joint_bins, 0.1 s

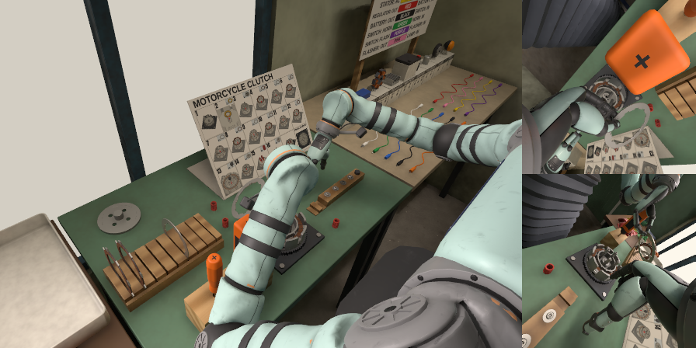R joints 37 45 -27 91 -123 101 86, 453 -204 116, 0 0 -100, -9 100 0, 58, tips 13 -9 104, 13 87 105, 5 36 63. L joints 39 17 -37 122 77 -129 -56, 430 26 185, 85 -9 -51, 50 40 77, 0, tips 13 -33 104, 20 -44 105, 7 -42 105. Torso joints 302. Base. Camera 77 412 709, 52 -56 -65, -70 -72 6

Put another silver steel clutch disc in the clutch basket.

128 128 128 128 128 128 128 183 128 128 128 128 128 128 128 128 128 125 129 115 134 109 136 113 0 128 128 128 128 128 128 128 128 128 128 128 128 128
